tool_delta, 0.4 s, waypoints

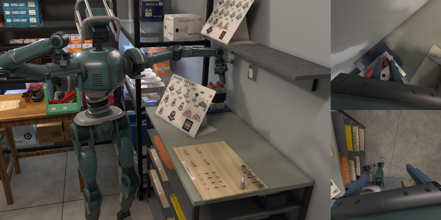R -411 424 1176, 0 100 0, -82 0 -58, 110. L 409 639 1972, 22 96 -19, -61 -2 -80, 20. Base. Camera 842, 0 40 92, 100 -1 0

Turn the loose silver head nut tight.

R500500500 L500499500502500492507 B500500500
